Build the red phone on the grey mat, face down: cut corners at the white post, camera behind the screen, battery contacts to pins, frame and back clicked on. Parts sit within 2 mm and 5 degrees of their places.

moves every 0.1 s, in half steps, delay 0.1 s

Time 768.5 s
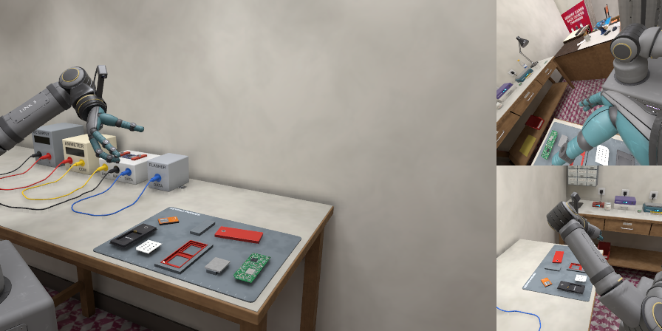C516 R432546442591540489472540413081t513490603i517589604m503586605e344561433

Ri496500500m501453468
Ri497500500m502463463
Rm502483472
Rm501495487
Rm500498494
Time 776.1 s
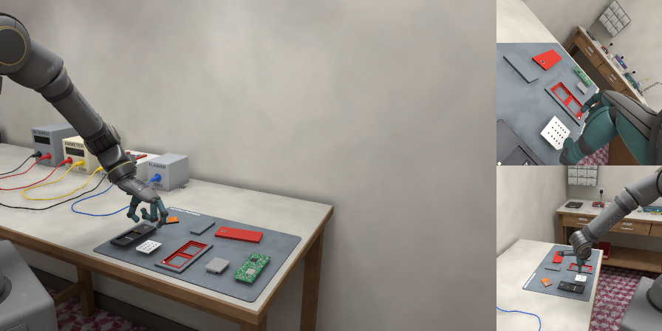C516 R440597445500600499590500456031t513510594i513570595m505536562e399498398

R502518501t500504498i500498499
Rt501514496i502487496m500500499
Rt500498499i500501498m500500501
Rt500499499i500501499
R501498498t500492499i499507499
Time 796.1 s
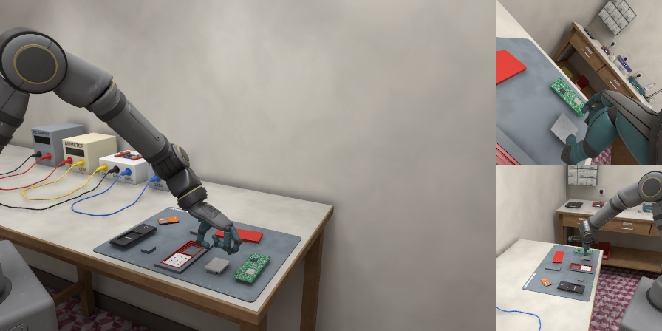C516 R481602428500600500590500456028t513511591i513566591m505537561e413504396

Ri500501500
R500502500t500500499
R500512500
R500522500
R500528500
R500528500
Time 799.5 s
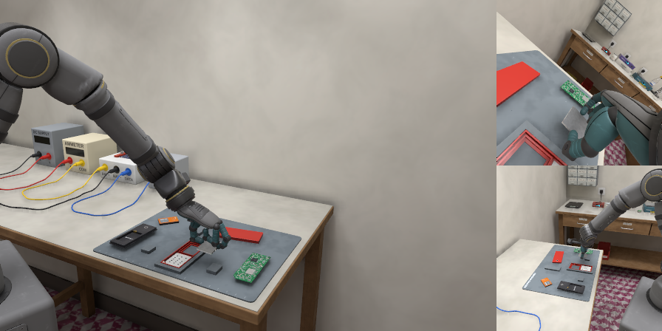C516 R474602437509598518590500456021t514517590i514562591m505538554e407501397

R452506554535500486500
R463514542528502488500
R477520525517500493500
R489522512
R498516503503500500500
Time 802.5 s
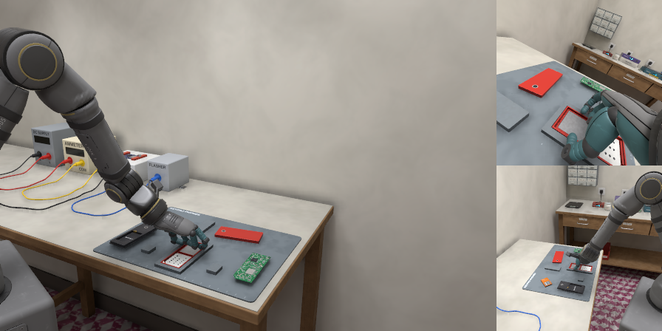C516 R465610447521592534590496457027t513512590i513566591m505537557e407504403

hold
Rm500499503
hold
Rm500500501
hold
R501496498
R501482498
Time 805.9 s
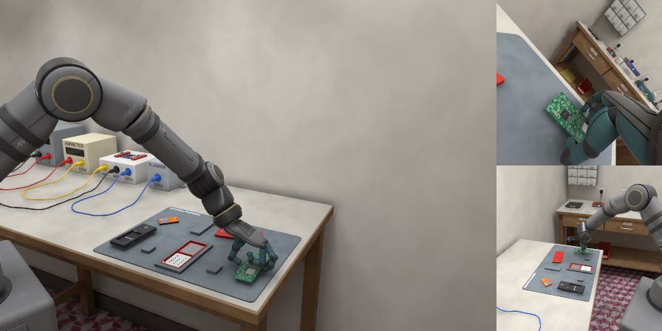C516 R500611427500600500591500459033t513508592i513571593m505537563e425515399

Rt500503499i500497499
Rt500505499i500492499
Ri501490499
Ri500497499
Ri500499499
Rt500504499i500498499m500500498
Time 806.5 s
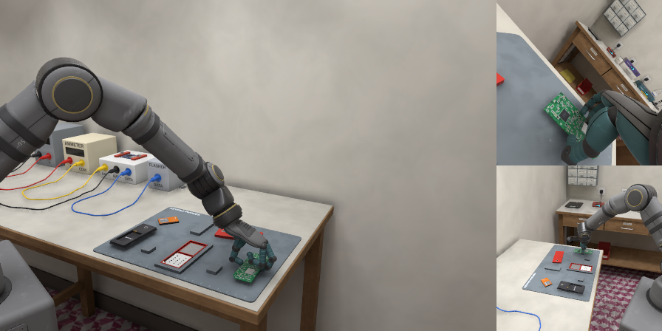C516 R500611427500600500591500459026t513512591i513565591m505537562e425515399

Rt500503499m500500497
hold
Rm500500497
hold
Rm500500498
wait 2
R501494498
R501488498
R502476501
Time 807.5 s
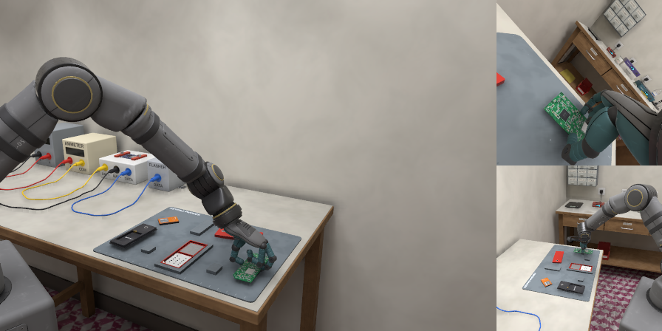C516 R500610427500600500591500459025t513513591i513564591m505537558e425514399

R496468502
R472462512500502500500
R443462521503502500500
R408474535504502498500
R387486542507504497500
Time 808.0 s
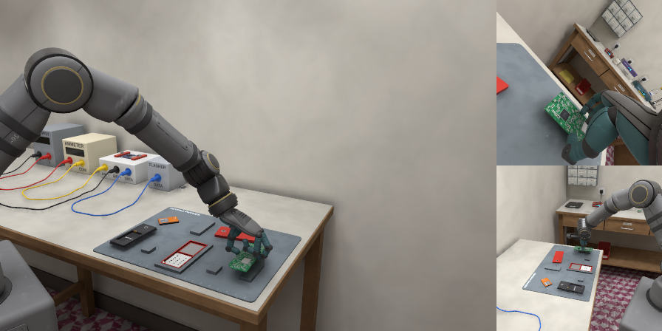C516 R494603429501600501591500459025t513514591i513564591m505537558e418508398

R374494545508504496500
R374498545507504497500
R388504540507504497500
R410510534
R442518523503502500500
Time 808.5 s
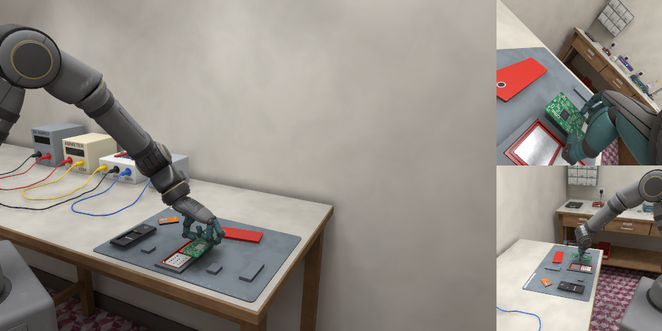C516 R470602438504600506590499456025t513514591i513564591m505537558e408502399

R470524511
R490520503502500501500
hold
hold
hold
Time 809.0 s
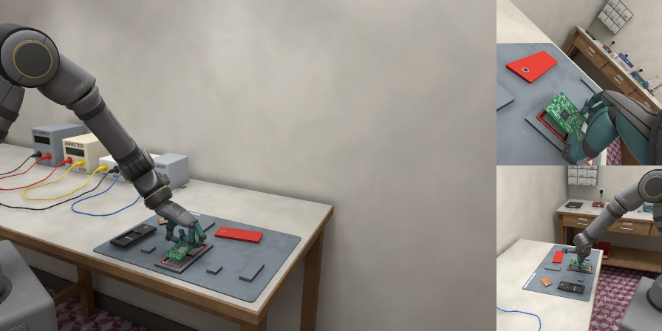C516 R462606441504600508590500456025t513514591i513564591m505537558e407502401

R501506498503500500500
R500512497
R498518496503500500500
R500516497
R500514497
R500510497
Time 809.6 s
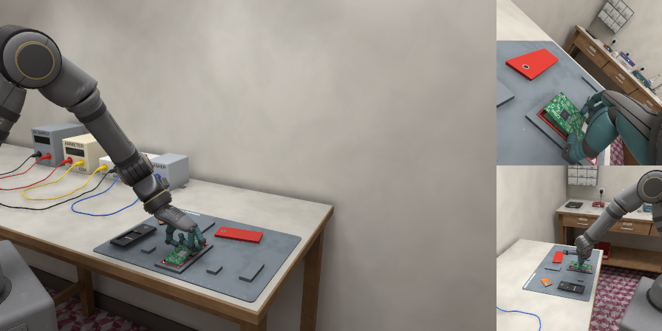C516 R462609440504599509590500456025t513514591i513564591m505537558e407503402

hold
R500502497t501501500i500498500
Rt500501500i500499500
Rt500499500i500501500
Rt499498500i500502500
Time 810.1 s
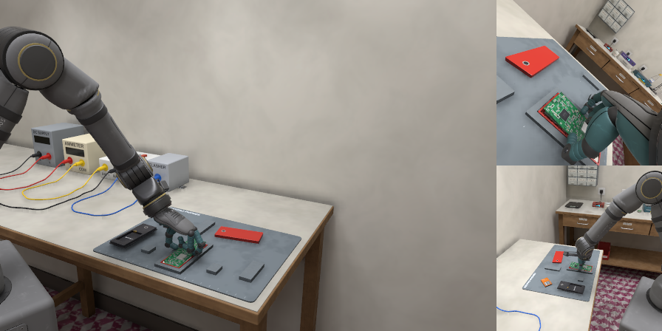C516 R462610440504599509590500456025t513514591i513564592m505537558e408504402

Rt499497500i499503500
Rt499496501i499505500m500500501
Rt500497501m500500503
Rm500500504
hold
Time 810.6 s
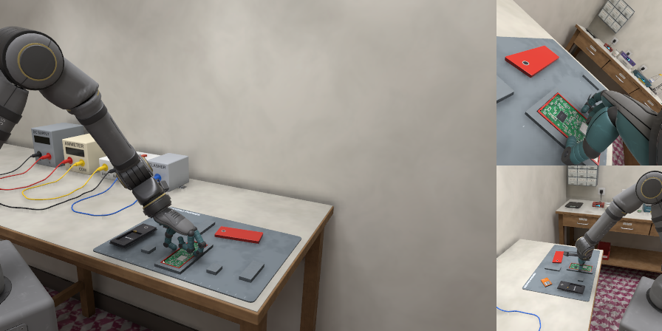C516 R462610440504599509590500456031t512509592i513569592m505537559e408503402

Rm500500502
hold
Rm500500501
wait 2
R500482500
R496466502t500498502i500502503
R472448515
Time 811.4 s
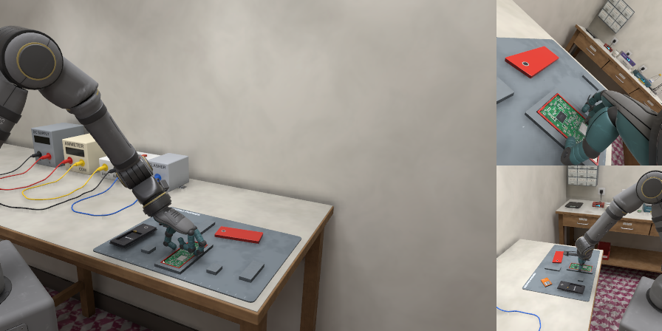C516 R461608440504599509590500456033t512509592i512571592m505537562e407502401

R442446533496500502500
R412456551493502503500
R395472561492504504500
R388484565491504506500
R389488563491502506500
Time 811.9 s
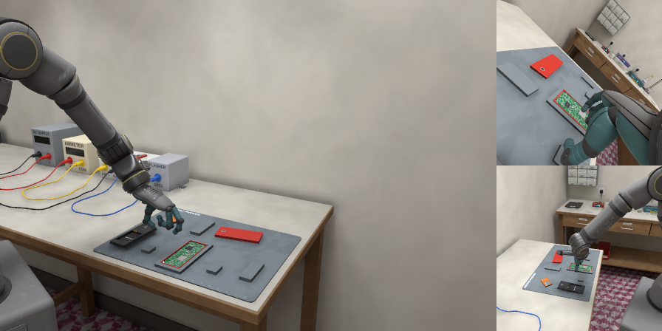C516 R443599450503600505589500454035t512507594i513572595m505537562e399500402

R402496558491502506500
R420506546493502503500
R450518528496502502500
R475522514
R495516504
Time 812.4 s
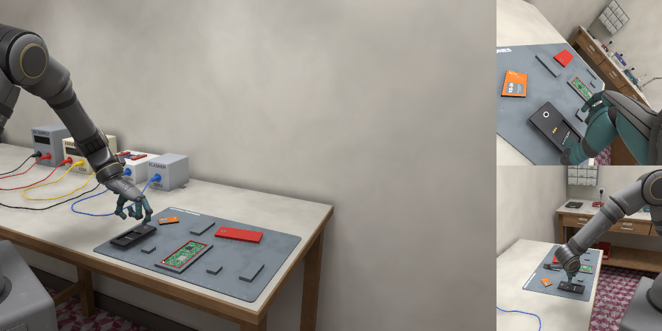C516 R427601459501600500588500453035t512507594i513572595m505537562e399503409

hold
R503502500
hold
hold
R505510503499500502500
R507522507499502502500
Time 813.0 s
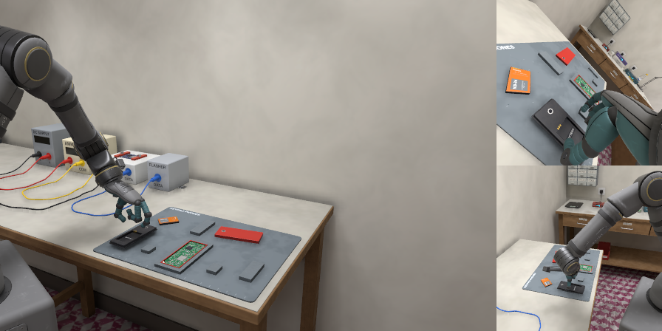C516 R427602459500600501588500453035t512507594i513572595m505537562e399504410

R506530509
R504532505
R502528501
R503524500
R500516500
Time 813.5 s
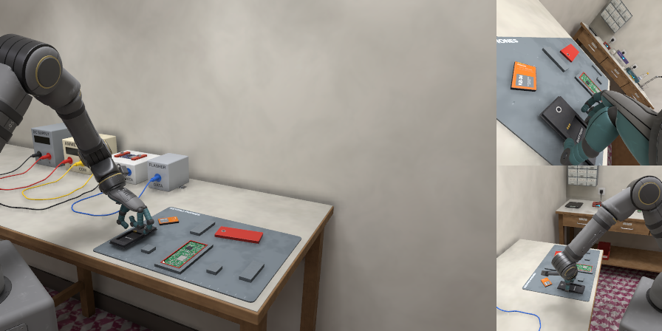C516 R428608461500600500588500452035t512507594i513572595m505537562e402507414

hold
hold
Rt500501499i500498497
Rt501507497i501492497
Rt501505499i500499500
Rt500503499i500497499m500500499
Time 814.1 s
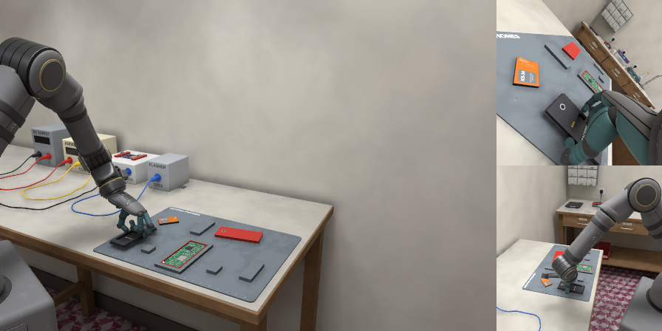C516 R428610461500600500588500452032t513509593i513569592m505537562e402508415

Rt500497500i500498499m499500500
hold
Ri501496500m500500501
Rt500501500i500499500m501500500
Rt500504499i501496499m501500499
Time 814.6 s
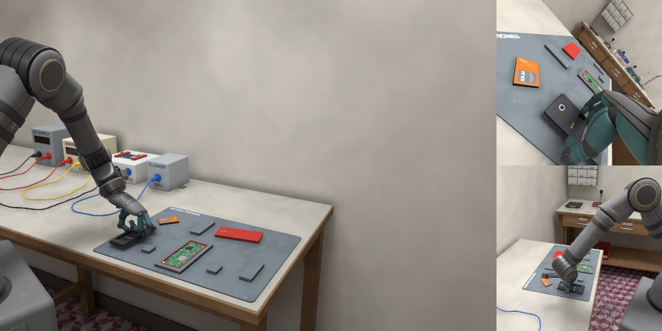C516 R428610461500600500588500452030t513508592i513565592m505537562e402508415

Rt500507498i501494498m500500497
Rt500504499i500496499
Rt500505499i500495499m500500497
Rt500505499i501494499m500500497
Rt500506499
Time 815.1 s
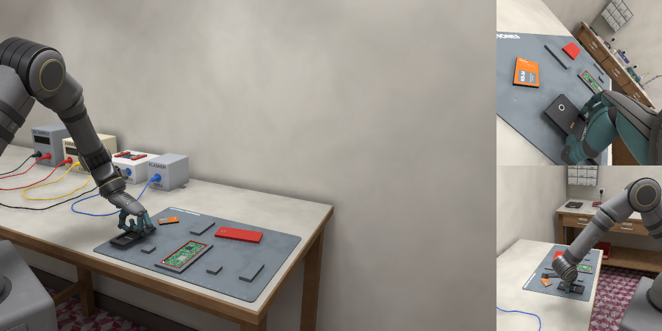C516 R428610461500600500588500452027t513511591i513564591m505537559e402508415

Ri501492498m500500497
hold
R503498500
R503492500t500507498m500500498
R503486500
R501476498
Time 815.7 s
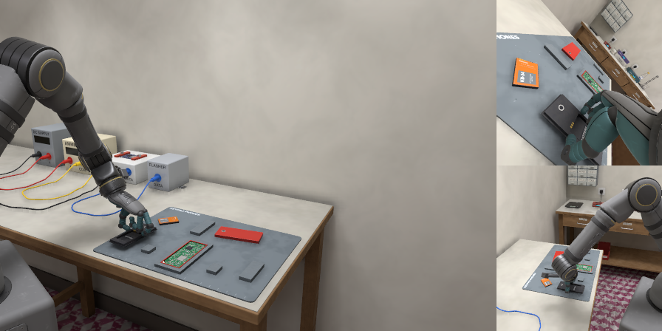C516 R428609461500600500588500452026t513512591i513564592m505537555e402507414

R505470496m500501498
R529466484
R558468467500498500500
R590476449500496500500
R607484439
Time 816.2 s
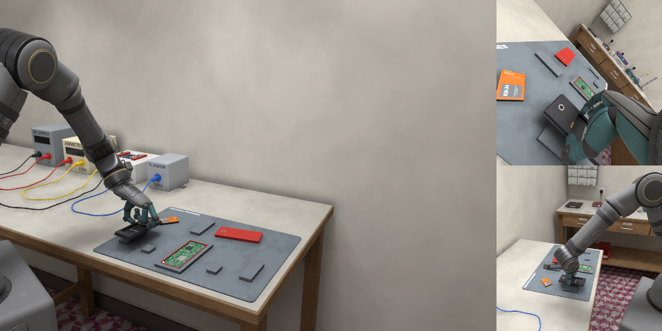C516 R436602456500600500588500453027t513512591i513565592m505538553e402503408

R616492433498496499500
R616494433498496499500
R603500441
R585506450500498500500
R554516469500498500500
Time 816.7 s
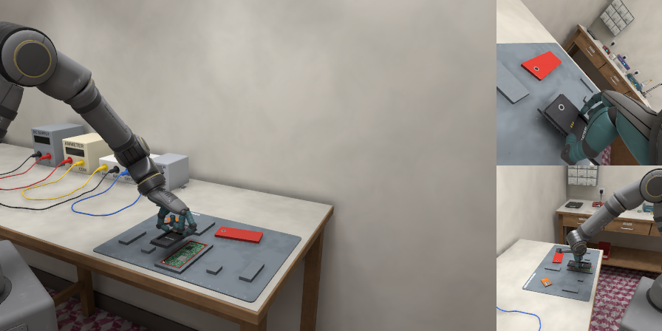C516 R459602443500600499590500456027t513512591i513565592m505538553e406502401

R527522483
R508518496
hold
hold
hold
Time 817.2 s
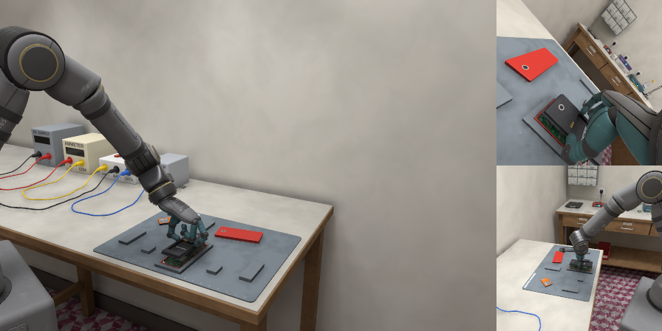C516 R463605441500600499590500456027t513512591i513565592m505538553e408504402

R500508500504500498500
R497516500507500497500
R497520500
R497518500504500498500
R500516500
R501514498
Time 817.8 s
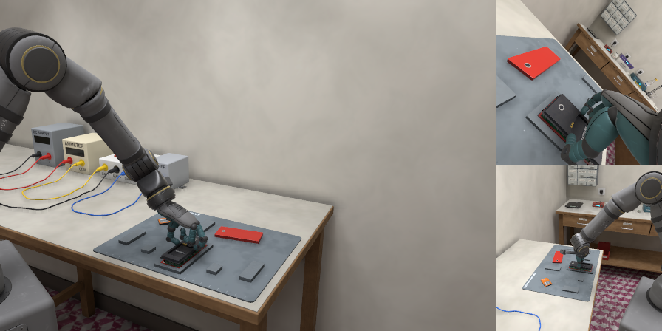C516 R462608441501600503590500456027t513512591i513565592m505538553e409504403

hold
hold
hold
R500504500t499511498i502486495m500500501
R500508500500498500500t500517495i504481491
R500512500t500519495i504479491
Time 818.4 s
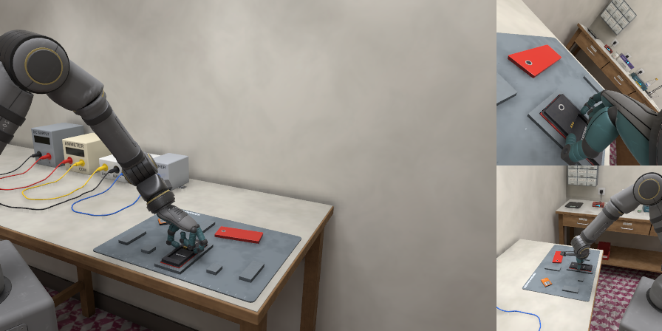C516 R462609441502600503590500456027t513512591i513564592m505538553e409505403

R500516500
R502520501m500500499
R502524501i502480491
R502524501t501520494i502480492
R501524498
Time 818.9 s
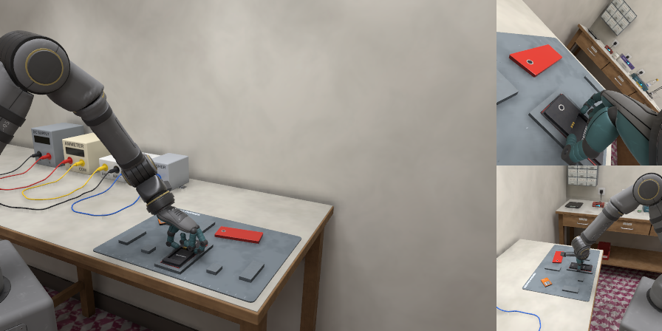C516 R462610441502600503590499457027t512512591i513565591m505538553e410505404

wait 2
R501516498
R501510498
R501504498
R501500498t502515496i503484495
R501498498t501505499i501494499
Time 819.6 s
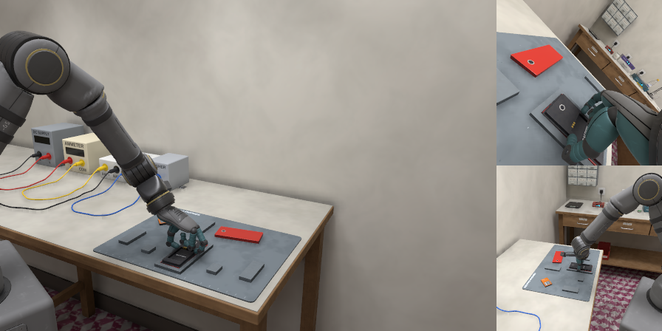C516 R462610441502600503590500457026t512513591i513565591m505538553e410505403

Rt500499500i500500499
Rt499498500i499501500
Rt498497500i499502500
Rt499497500i499503500
Rt501495502i500504501
Rt500497502
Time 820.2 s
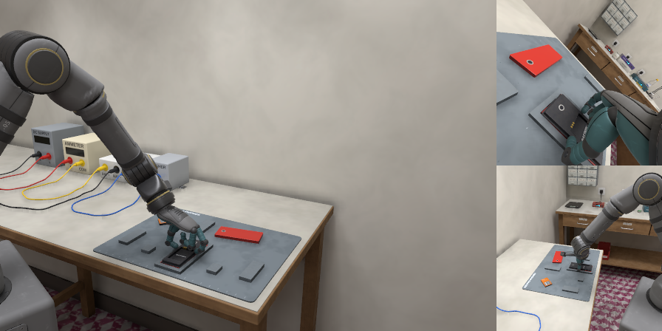C516 R462610441502600503590500457032t512509592i513568591m505538553e410505403

Rt501499501i500503502m500499504
Rm500498506
Rm500499506
Rm500500505
Rm500501504
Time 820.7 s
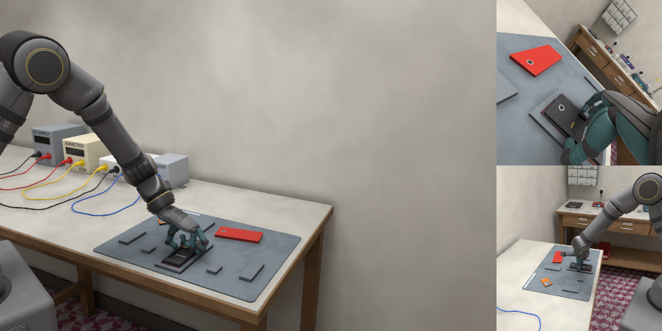C516 R462610441502600503590500457034t513507593i513571593m505536559e410505403

hold
Rm500500502
hold
R501498498
R501484498
R500468500500498500500t500503498i500497498
R496456509498486499500t500505498i500495498
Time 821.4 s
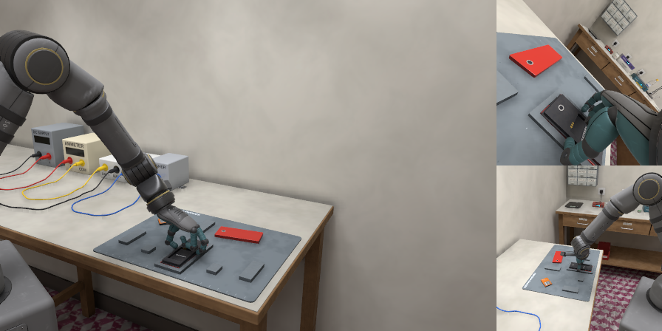C516 R462609441502600503590500457034t513508593i513571593m505536562e409505403

R492454519497470498500
R487466532495450497500t500504500i500497500
R481480543495434497500t500501500i500499500
R478492551496422495500
R476494554496418495500t500500499
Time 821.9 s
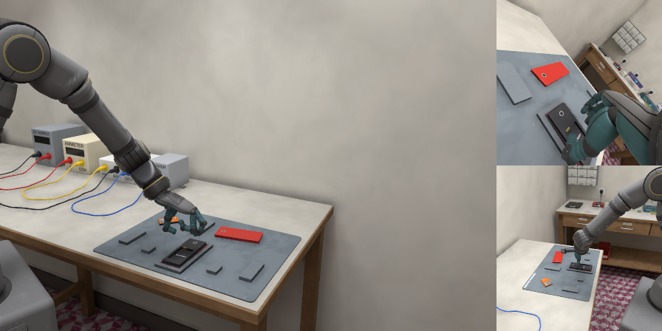C516 R460601447503600501599497488026t513513591i513566592m505536562e403500398

R477496553499416494500
R477494553501416496500
R477496553502416497500
R476494554501416498500
R476494554500416500500
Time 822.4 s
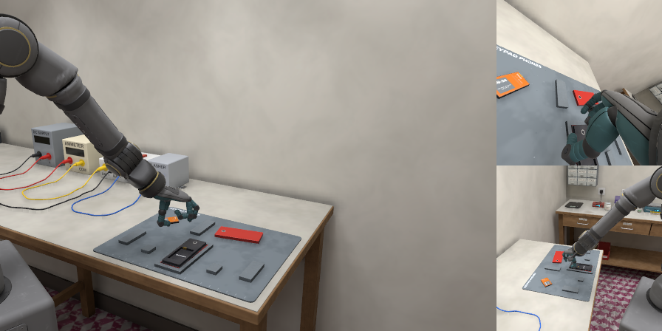C516 R454600459506600503586493550026t513513590i513566592m505536562e401498396

R477494553499416502500
R477494553500416503500
R480494552499416502500
R481492555499416502500
R481492555496418502500
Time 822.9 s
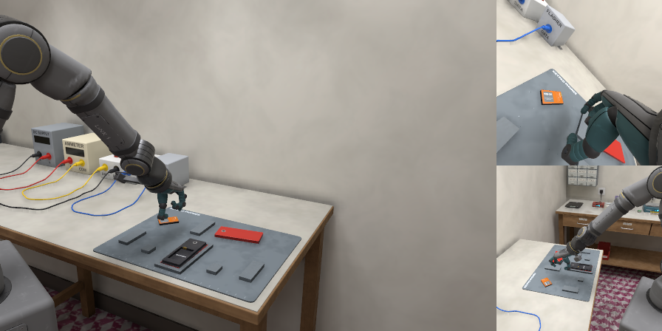C516 R449599471503600505539494592026t513513590i513566592m505536562e410502394

R480494552496422502500
R481496548494428501500
R483496542494436501500
R484498536494446501500
R489504529497456500500
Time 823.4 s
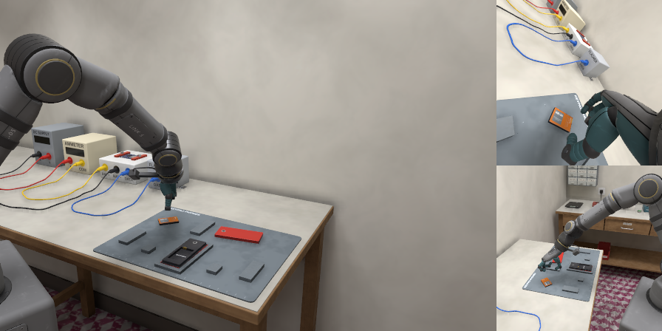C516 R444598482500600501483499599026t513513590i513566592m505536562e418509400

R492514521497468500500
R496522512500480500500
R497524505
R499516502500496500500
hold
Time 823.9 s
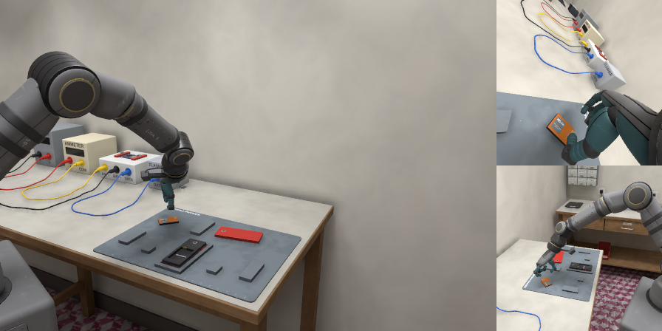C516 R443602485500600500465500593026t513513590i513566592m505536562e422514404

R500500500500500500500
hold
hold
R502510501
R502522501
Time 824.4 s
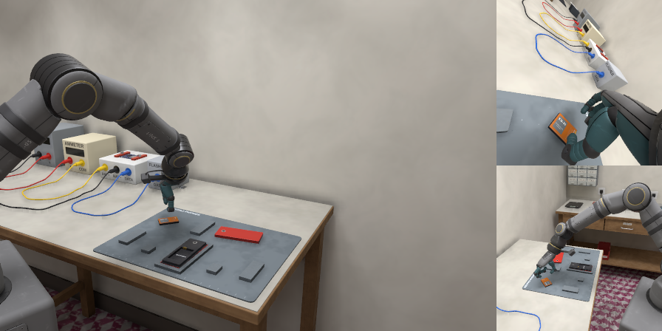C516 R443602485500600500464500593026t513513590i513566592m505536562e422515404

R502532501
R502532501
R500530500
R500528500
R500524500
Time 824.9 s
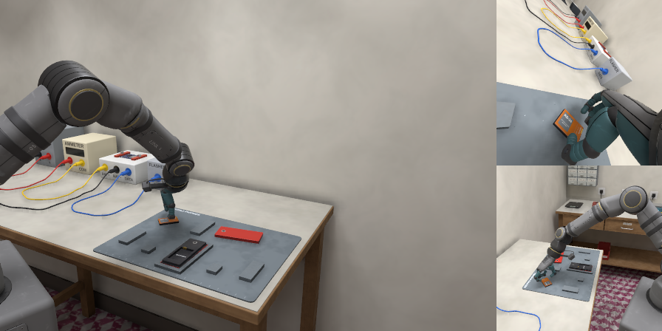C516 R443609486500600500464500593026t513513590i513566592m505536562e425518405

R500520500
hold
hold
hold
R501500498t500502500i500497500
Rt501508500i501492500
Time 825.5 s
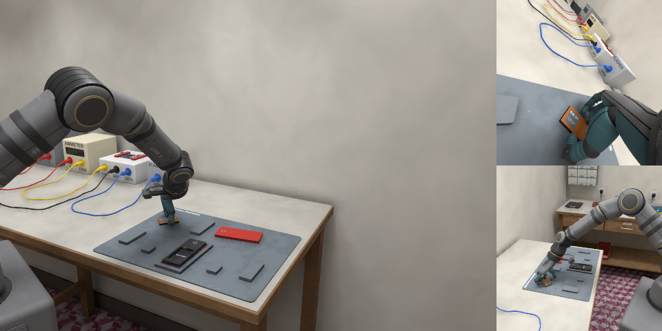C516 R443612486500600500464500593026t513513590i513566592m505536562e426520406

Rt501509500i501493500
Rt500502500i500498499m500500499
Rt500501499i500498498m500500497
Ri500498499
R500500500t500503499i500497499m500500497
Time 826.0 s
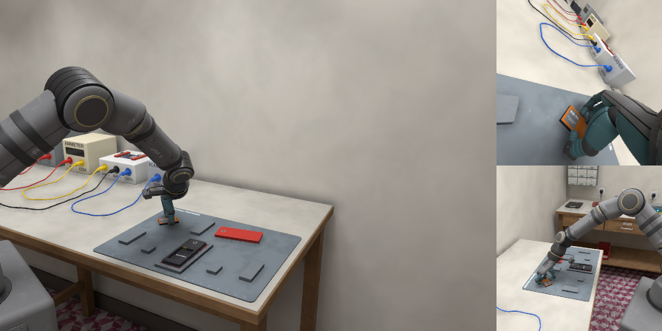C516 R443612486500600500464500593018t513518590i514560591m505536560e426520406

Ri500497500m500500497
Rt501504500i501496500
Ri501495499m500500497
Rt501505499
Rm500500497
R500500500
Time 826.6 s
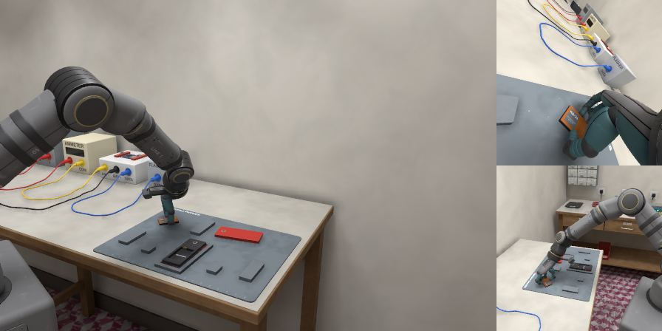C516 R443612486500600500464500593018t514518591i514560591m505537556e426520406

R500494500
R500488500m500501499
R500480500
R502472497
R506460485500494500500
R512452467500486500500
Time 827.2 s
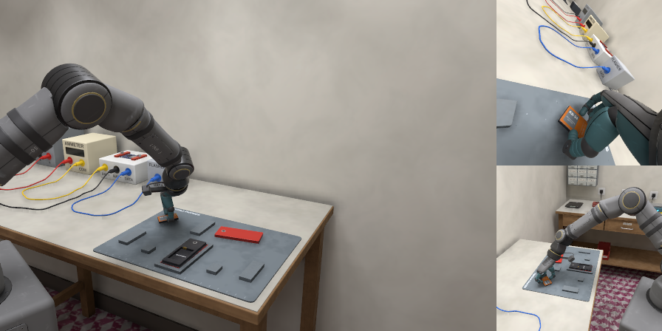C516 R443608486500600500464500593018t514518591i514560591m505537553e424517405

R524460436500470500500
R533476406500458500500
R541490387499450502500
R540494381499446502500
R542496383499446502500
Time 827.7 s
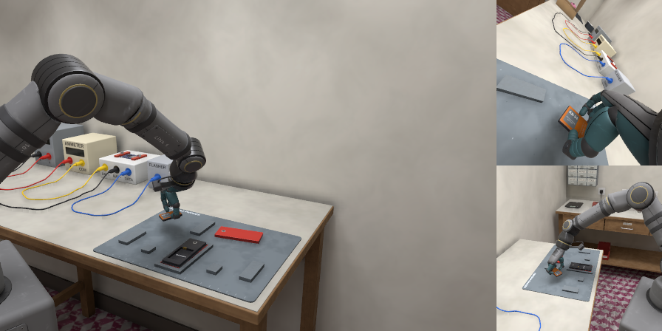C516 R449602469500600500441500581018t514518591i514560591m505537553e427515395

R542496383500446500500
R541496387500448500500
R537498393499452502500
R529504410497460500500
R523510430497468500500
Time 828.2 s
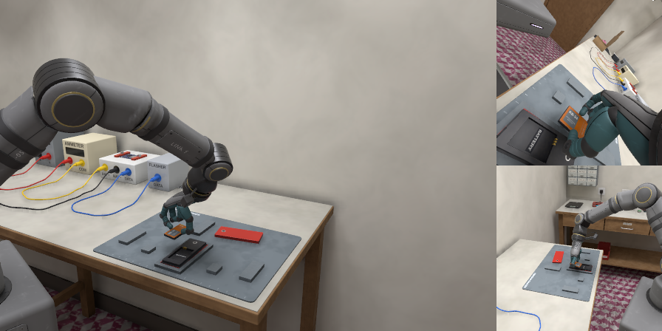C516 R457601446500600501417500555018t514518591i514560591m505537553e430516388

R514518456498480499500
R508522479
R503516492500496500500
R501508498
hold
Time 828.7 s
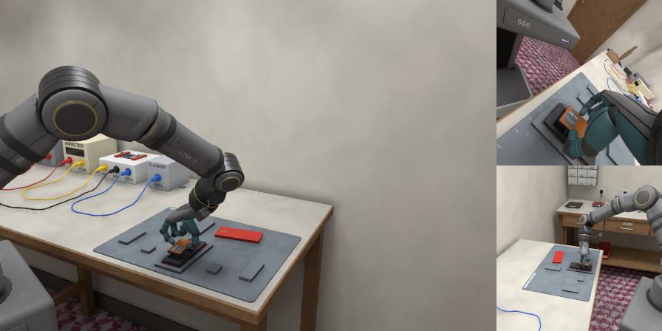C516 R460605436500600500409500542018t514518591i514560591m505537553e432519386

hold
hold
hold
hold
R499498502
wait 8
R502504501496500502500
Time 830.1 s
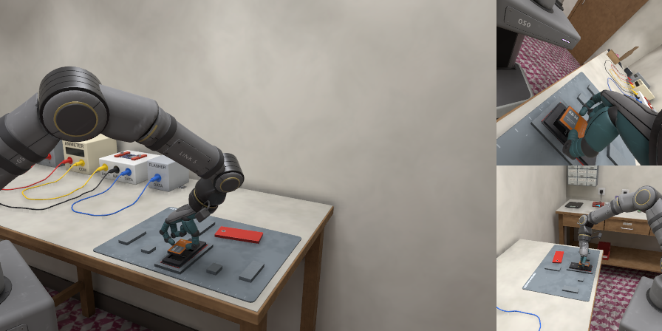C516 R460605436500600500409500541018t514518591i514560591m505537553e432519386

R502506501490500503500
R503510502485500507500
R502512501485500507500
R502514501488500506500
R502514501
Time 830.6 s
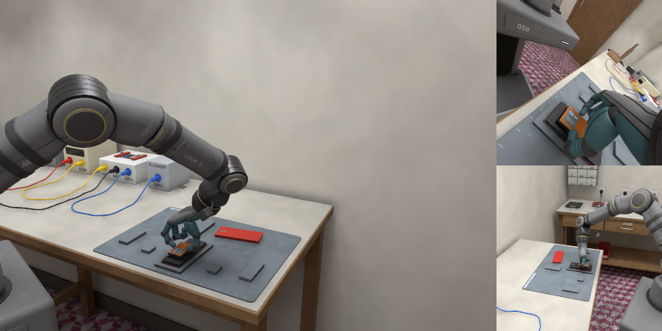C516 R460607437496600491409500541018t514518591i514560591m505537553e434523390

R500514500
R500512500
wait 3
R501502498
hold
R501502496
R499502494
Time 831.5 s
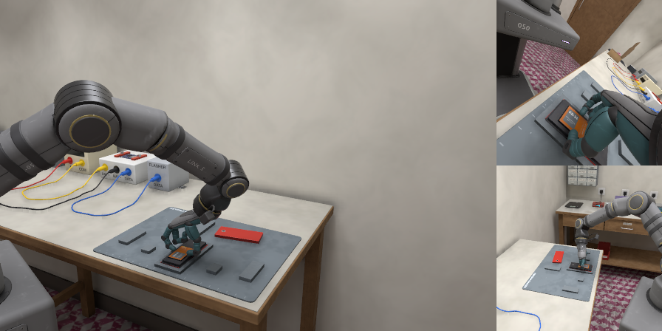C516 R460609437495599490409500541018t514518591i514560591m505537553e435524390

hold
R499502494
hold
hold
hold
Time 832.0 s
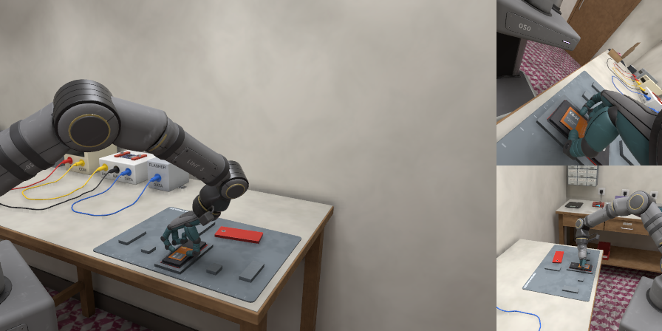C516 R460609436495599490409500541018t513518590i514560591m505537553e435524390

R502500501
hold
hold
hold
Rt500502499i500497499
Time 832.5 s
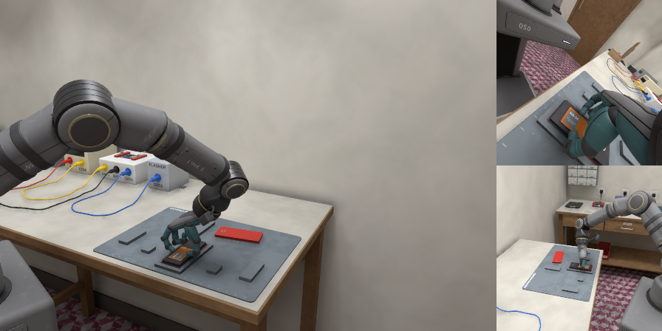C516 R460609436496599490409500541018t514518590i514560591m505537553e435524390

Rt499500500i500499500
Rt500499500i500501500
Rt500498500i500502500
Rt500497500i500503500
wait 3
R500498500
R500494500i499501500
R500492500501500498500t501505500i500496500m500499509
